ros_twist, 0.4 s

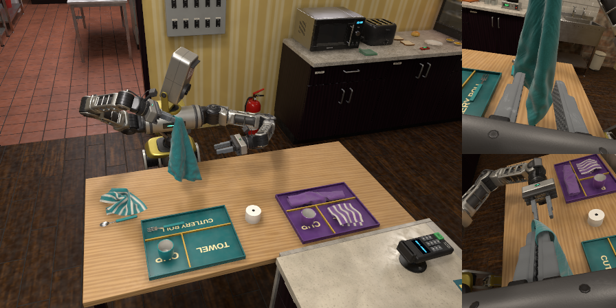R 428 -47 425, 0 87 -50, 100 0 0, 2. L 428 145 244, -2 -99 -11, -100 2 -8, 34. Base. Camera 1707 -229 1178, -77 26 -58, 29 95 4

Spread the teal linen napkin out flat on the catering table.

right_twist: {linear: {x: 0.000, y: -0.025, z: 0.045}, angular: {x: -0.33, y: -0.01, z: 0.01}}
right_gripper: {position: 0.003}
left_twist: {linear: {x: -0.004, y: -0.024, z: -0.047}, angular: {x: -0.54, y: 0.15, z: 0.02}}
left_gripper: {position: 0.037}
cmd_vel: {linear: {x: 0.000, y: 0.000}, angular: {z: 0.000}}
